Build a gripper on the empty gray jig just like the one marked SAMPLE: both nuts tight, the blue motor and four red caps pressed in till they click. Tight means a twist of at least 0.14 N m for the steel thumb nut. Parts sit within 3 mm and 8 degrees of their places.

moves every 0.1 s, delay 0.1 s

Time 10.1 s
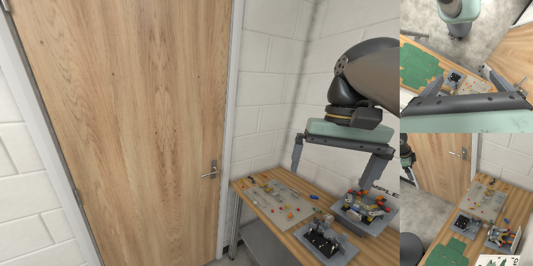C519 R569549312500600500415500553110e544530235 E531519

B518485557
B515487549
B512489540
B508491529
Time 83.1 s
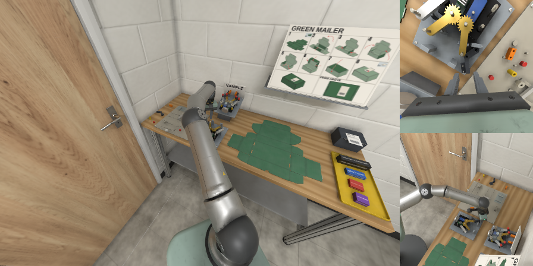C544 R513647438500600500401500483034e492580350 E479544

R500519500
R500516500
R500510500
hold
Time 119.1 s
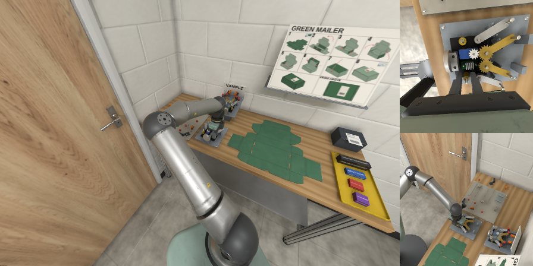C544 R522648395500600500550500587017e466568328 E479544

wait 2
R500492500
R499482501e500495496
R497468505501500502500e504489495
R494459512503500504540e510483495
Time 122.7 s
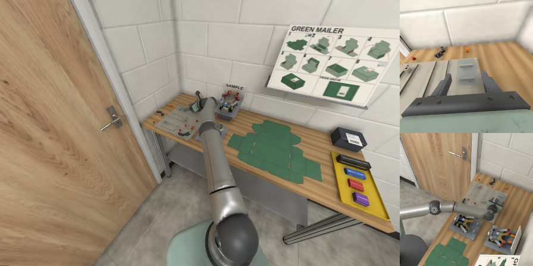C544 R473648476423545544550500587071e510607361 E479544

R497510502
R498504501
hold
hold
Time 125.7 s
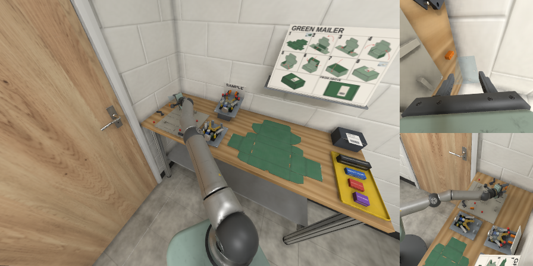C544 R450638494451532581470406518058e491610357 E479544

hold
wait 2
R500506500501501500500
R500511500
R498513499
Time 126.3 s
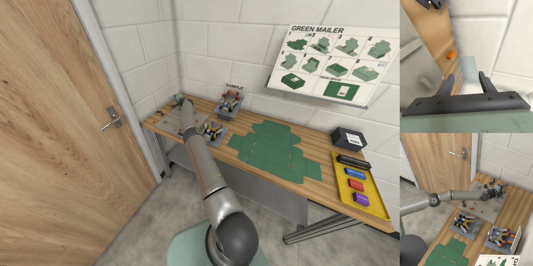C544 R450640494452531582470406518058e490611356 E479544

R496511498
R494506496500498500500
R494501495500496500500
R496499495500494500500
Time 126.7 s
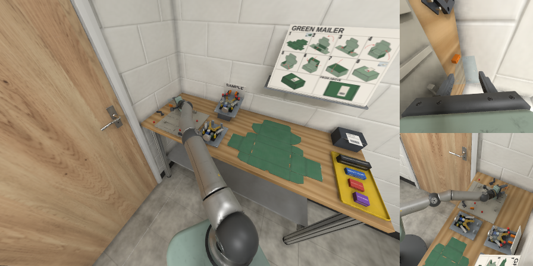C544 R448643492449531581470406517058e489612356 E479544

R497500494499493499500
R499500494499493499500
R499498493500493500500e500500500
R498499491500494500500
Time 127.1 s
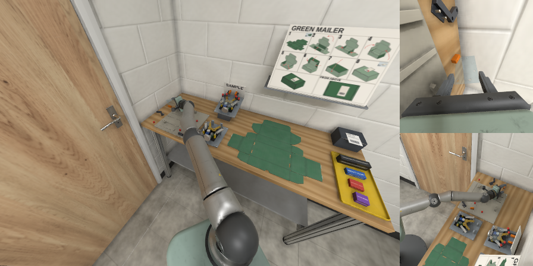C544 R447643489442532575467407514058e490611356 E479544

R497500488500495499500
R498499486
R498500485500499500500
R497500484
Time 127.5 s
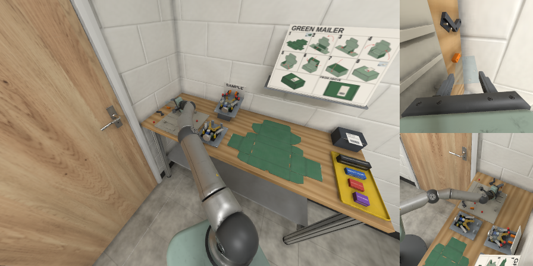C544 R446643484438532572466407512058e483605353 E479544

R498500485
R497500486499501499500
R497500486499502499500
R496500487500504500500
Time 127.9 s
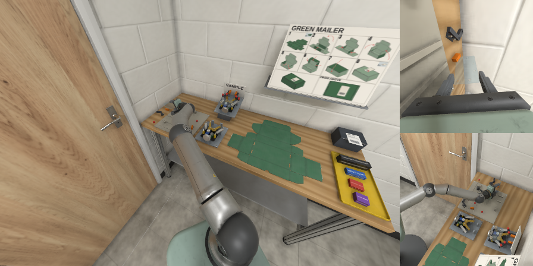C544 R445643477440533573465407513058e476597348 E479544

R496500488500505500500
R496500489500505500500
R497499491500505500500
R499500497
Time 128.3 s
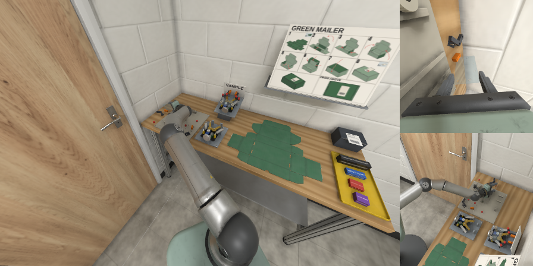C544 R443643472445533577467407516058e469592342 E479544

R502501503
R503501504
R501500501
hold
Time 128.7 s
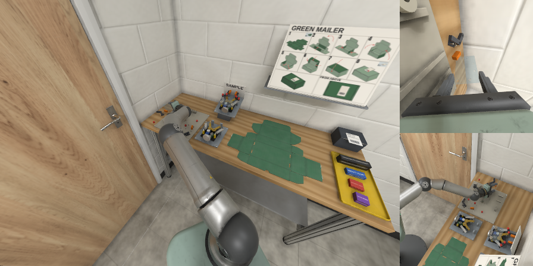C544 R444643473446533577467407516058e469593343 E479544

hold
hold
R500492500
R503484498499500501500
R512477489495501505500e500477492
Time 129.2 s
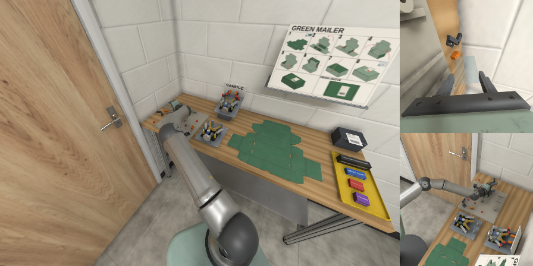C544 R445639473445533577467407517058e470590342 E479544

R523474480491502509500e502466488
R532480471487502513500e508460488
R539490466483503516500e514461490
R541497464482503516500e518465492
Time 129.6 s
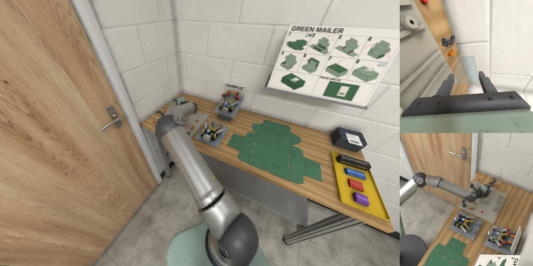C544 R457631461442536573486407534058e472575337 E479544

R541501464481503516500e520470494
R541503463481503516500e522473496
R542503463481503515500e523475497
R542503463481504515500e524478498
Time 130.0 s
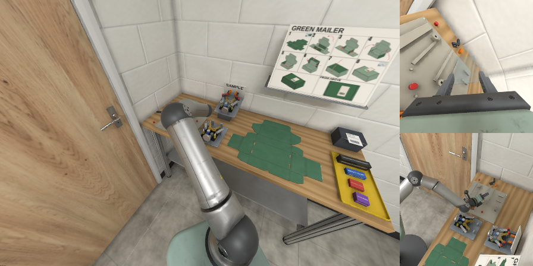C544 R475632445437540566510419558058e481562334 E479544

R541504464480504515500e525481498
R541503463480504515500e526484499
R542503463480504514500e526486500
R542503463480504513500e526488501
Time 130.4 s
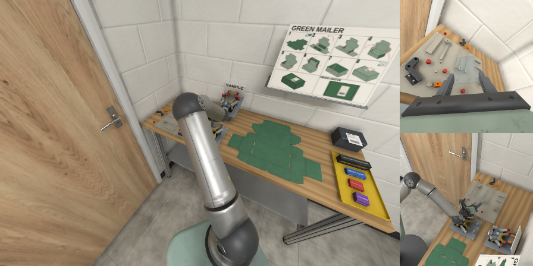C544 R493633428431543558530444577058e492554333 E479544

R542503464480504513500e526490502
R542502463480505513500e526492503
R542502463479505513500e526494503
R540503465480504512500e525498505
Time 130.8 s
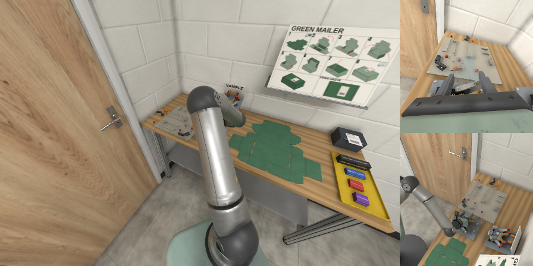C544 R511634412427546550545476586058e503550334 E479544

R537504468482504511500e523500506
R526506477487503507500
R514507488492501504500
R505506496
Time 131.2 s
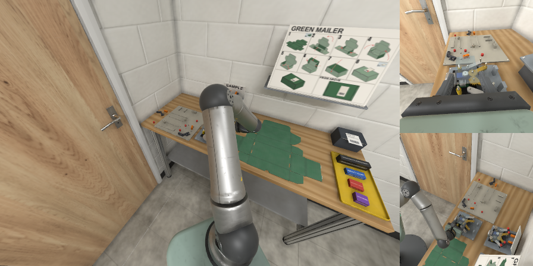C544 R522637402423546545550499587058e510551336 E479544

R502504499
hold
hold
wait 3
R501502500500501500500
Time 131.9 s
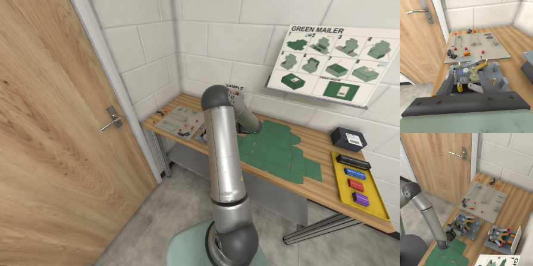C544 R523638401423546544550500587058e511552337 E479544

R501504500
R500506500
R500506500
R500507500
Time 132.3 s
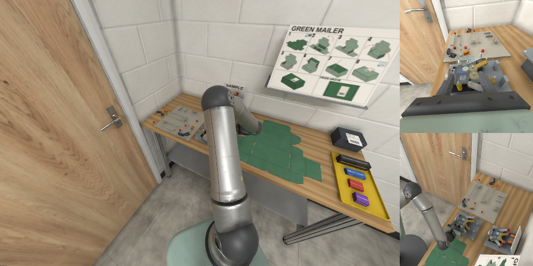C544 R523640401423546545550500586058e511553338 E479544

R500508500
R500508500
R500507500
R500505500
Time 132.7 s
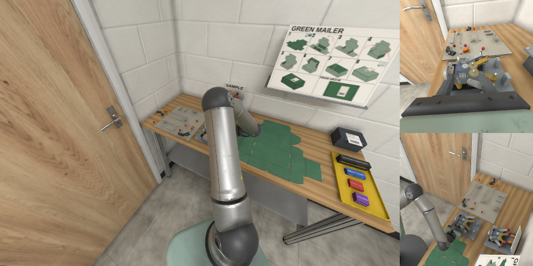C544 R523643401423546545550500586058e511555339 E479544

hold
hold
hold
R500501500500500499510
R500501500500500499507
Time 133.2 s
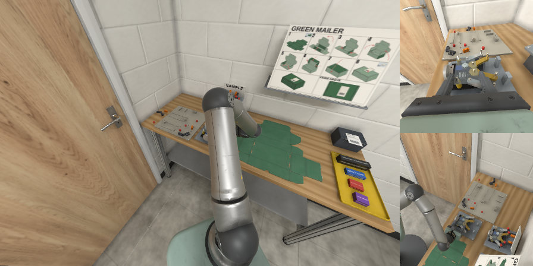C544 R523644401423545545550500586061e512555340 E479544

hold
hold
hold
hold
R500492500
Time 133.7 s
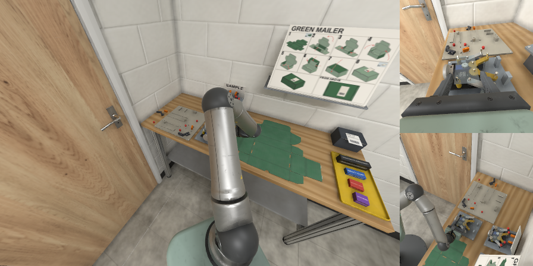C544 R523644401423546545550500586065e511555340 E479544

R498482500501499499500
R489472504506496493500e487483481
R477467509511492486468e477478473
R464472514517486479500e470479470
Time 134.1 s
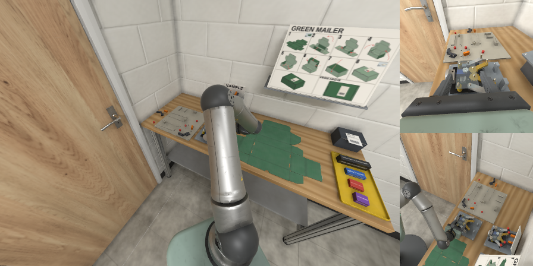C544 R519635403425549545546491588065e506548332 E479544

R457481518521482473500e467485472
R451490519522478471500e465492476
R450494519521476471500e466498480
R451498520520475470500e467503485
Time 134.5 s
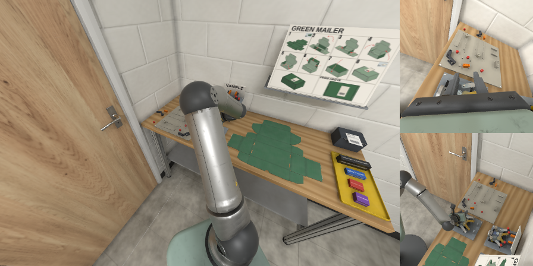C544 R500627411435565541507452587033e491544322 E479544

R450500520519473470500e466508489
R450501520517471471500e467514493
R450501520515470472500e469518496
R450501520514469473500e470522500
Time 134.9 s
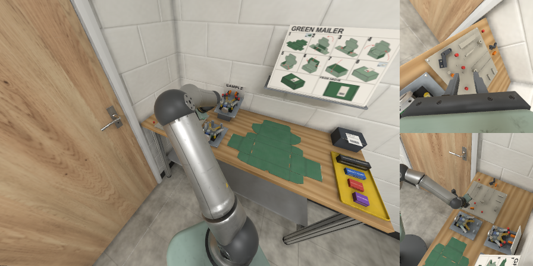C544 R478627420452580536449441562033e477549319 E479544

R450501520512468473500e471526505
R451504520510467474500e475531510
R452506520508466475500e479535515
R453511520506466476500e484541522
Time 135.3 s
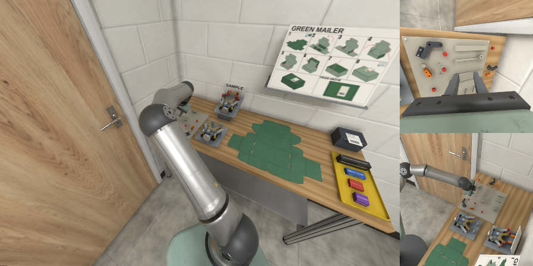C544 R457628429471591530408465517033e466563323 E479544

R454516520504467477500
R460525518502472481500
R469531516501478487500
R482527510501487493500
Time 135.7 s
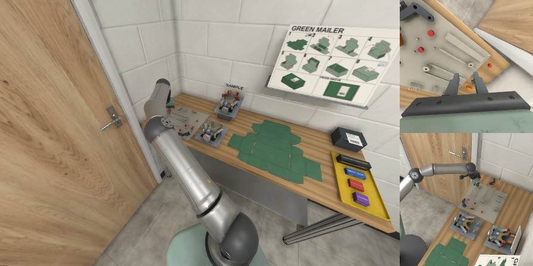C544 R438637437489596525404496471033e465584336 E479544

R493519505
R498509501
R500504501
hold
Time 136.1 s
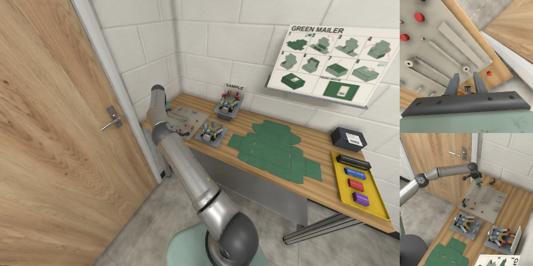C544 R435644439491597524407500464033e465588338 E479544

hold
hold
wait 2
R500508501500499500500
R500516502
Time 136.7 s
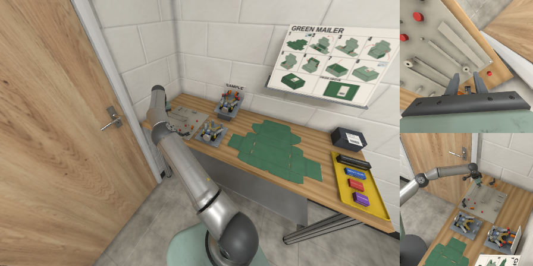C544 R435644439490596525407500464033e465588338 E479544

R499519502
R499516502
R499510501
hold
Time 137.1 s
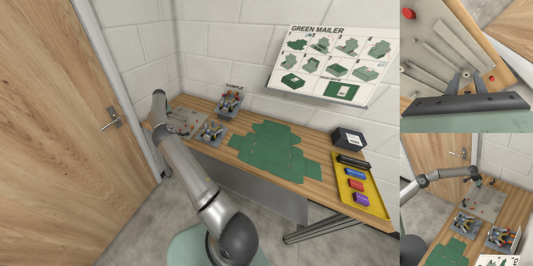C544 R435652440490597524407500463033e465591339 E479544

R500500500
R500500500500500500467
hold
hold
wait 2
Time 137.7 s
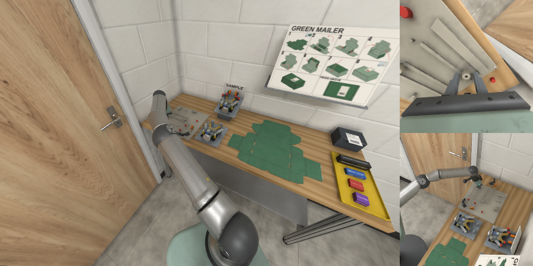C544 R435652440490597524407500463033e465591339 E479544

hold
hold
hold
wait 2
R502492499
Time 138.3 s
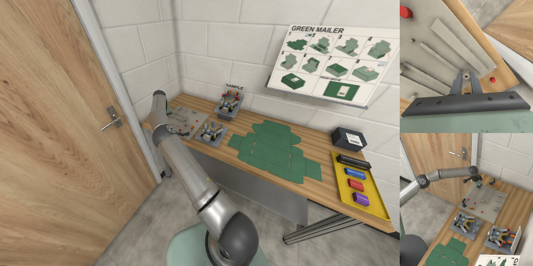C544 R435652440490597524407500463018e465591339 E479544

R506484498
R521479491e494475485
R537481483e490463474
R547484477500501500500e494459472
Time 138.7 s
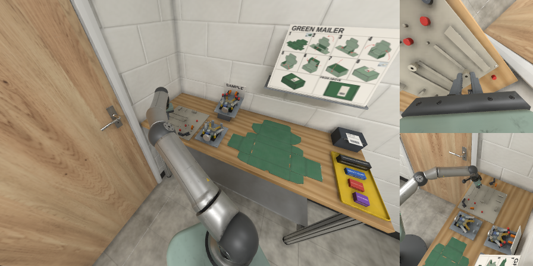C544 R444645436490596525407500463018e462581332 E479544

R551489475e500461475
R552491475e504465478
R553490475
R553491475499501499500
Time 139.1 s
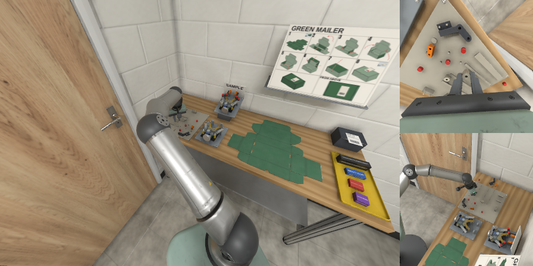C544 R466640425490596525407500464018e464564322 E479544

R553491475
R552491476e515474487
R552490476500501500500e516476488
R550491476e518478489
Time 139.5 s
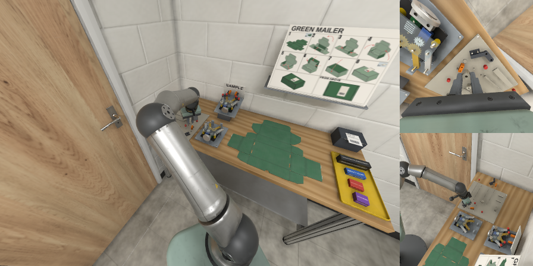C544 R489636414490596525406500465018e471552316 E479544

R547493478e518481492
R534498485
R519503491
R508505496
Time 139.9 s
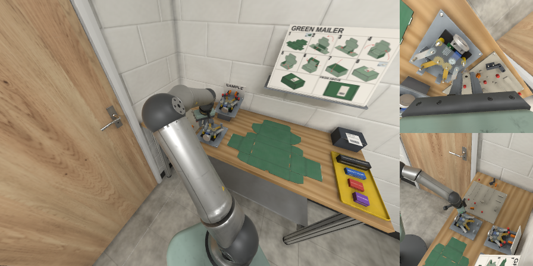C544 R504635406490596525406500465018e477546314 E479544

hold
hold
hold
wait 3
R500503500
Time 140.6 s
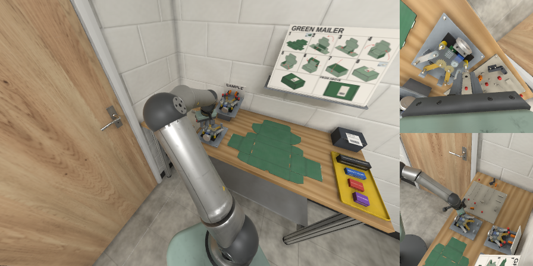C544 R504636406491596525406500465018e477546314 E479544

R500505500
R500506500
R500506500
R500506500
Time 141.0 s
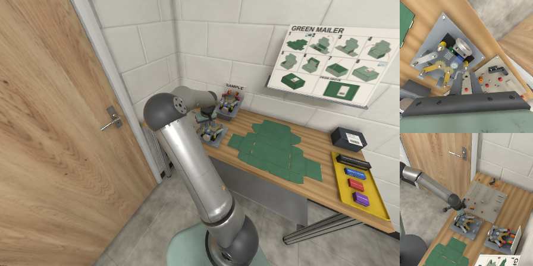C544 R504638406491596525406500465018e477547315 E479544

R500506500
hold
hold
hold
R500501500500501500510
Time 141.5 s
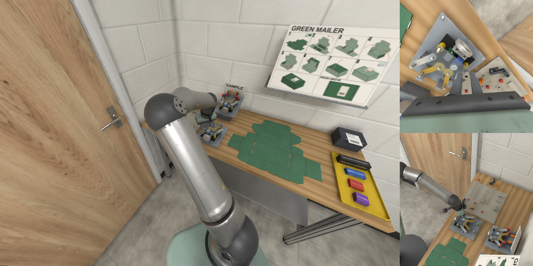C544 R504639406491596525406500465018e477547315 E479544

R500501500500501500507
R500501500500500500500
hold
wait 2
R500492500500499500500
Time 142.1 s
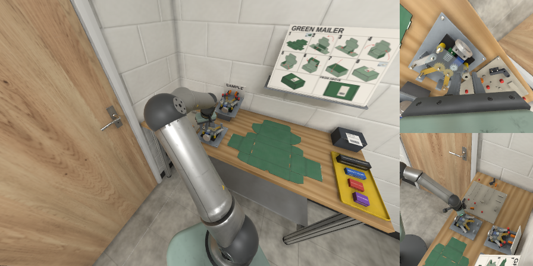C544 R504640406491596525406500466025e477547315 E479544

R500486500500496499503
R500485500500483495500
R499489500499470491500e506496499
R500494499499463490500e507497502
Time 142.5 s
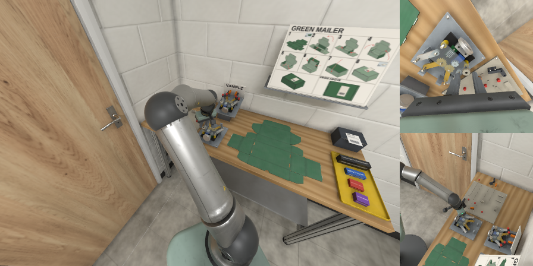C544 R504634406492597523414504449028e479545314 E479544

R500499499499460490500e509497504
R501500500498459491500
R500501500498459491500
R501501499498459492500e509499505
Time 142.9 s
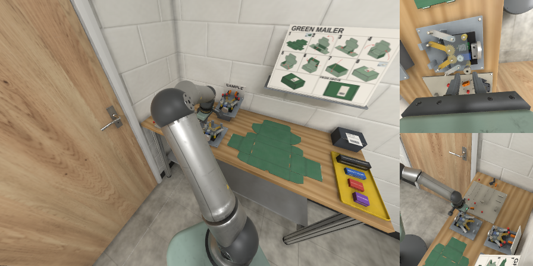C544 R504634406494599516460512409028e484543316 E479544

R500500499498459493500
R500500500497459494500
R501500500497458494500e508499506
R501501499497458495500
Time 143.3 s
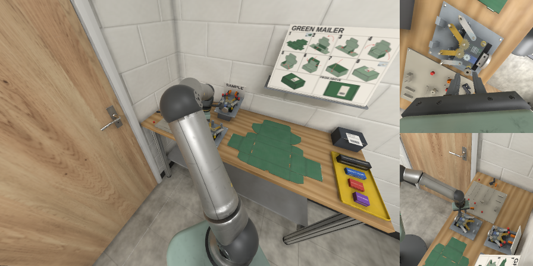C544 R504634406497600509522509403028e488543318 E479544

R499501499497459496500
R501500499496461497500e508501506
R500501499496464497500
R500505500498474498500
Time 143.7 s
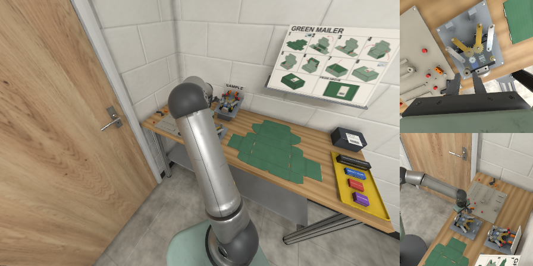C544 R505634405499600502575502433028e491543321 E479544

R500507500499485499500
R500506500499494500500
hold
R500501500500500500500
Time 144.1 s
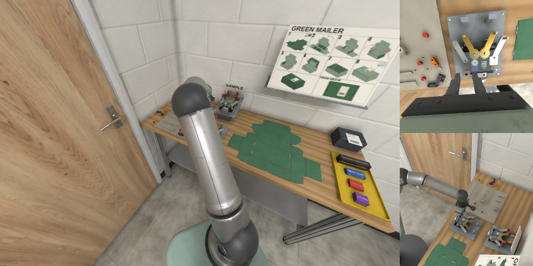C544 R505637405500600500587500450028e492544322 E479544

hold
hold
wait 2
R500503500
R500507500
